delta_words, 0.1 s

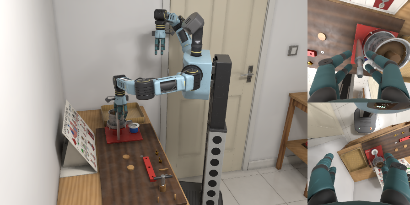R 45 441 1838, 0 100 0, -13 0 -99, 112, tips 19 -66 131, 19 66 131, -19 66 131, -19 -66 131. L -192 778 1579, -1 100 0, -41 -1 91, 32, tips 19 24 131, 19 -24 131, -19 -23 131, -19 24 131. Base. Camera 967, 0 40 92, 100 -1 0

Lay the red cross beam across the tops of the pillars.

R right 0 L up 49 near 1 open 1t500500500i500500500m500500500r500500500
